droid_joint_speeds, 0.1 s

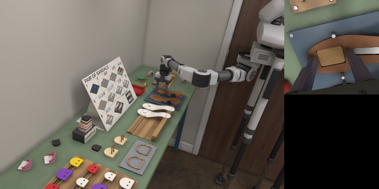R joints -57 90 94 105 -88 -86 42, 733 43 29, 0 1 -100, -100 0 0, 54. Torso joints 602. Base. Camera 373 1486 761, 29 -83 -47, -92 -38 11

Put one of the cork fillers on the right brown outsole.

[-0.01, 0.09, -0.15, 0.01, -0.13, -0.12, 0.00, 0.51, 0.000, 0.000, 0.000, 0.00]
